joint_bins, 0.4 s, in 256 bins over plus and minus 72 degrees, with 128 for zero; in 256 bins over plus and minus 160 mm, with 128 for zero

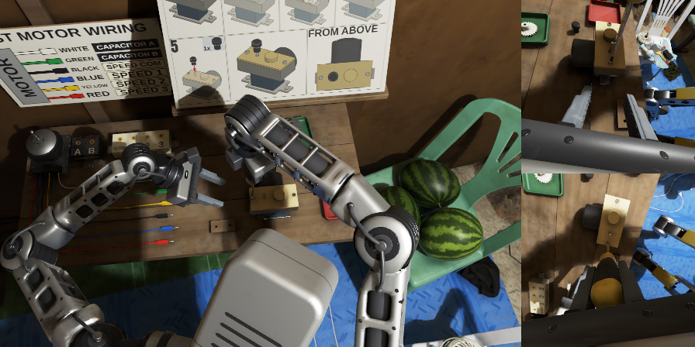R joints 124 -3 -108 64 -52 90 108, 454 52 1015, 0 -2 -100, -73 -68 1, 29. L joints 55 56 -50 108 -75 68 -42, 441 131 888, 9 -73 -68, -99 -13 0, 46. Torso joints 302. Base. Camera 77 -43 1860, 40 8 -91, 20 -98 0

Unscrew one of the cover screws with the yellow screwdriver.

127 128 128 130 127 126 132 44 128 128 128 128 128 128 128 106 128 128 128 128
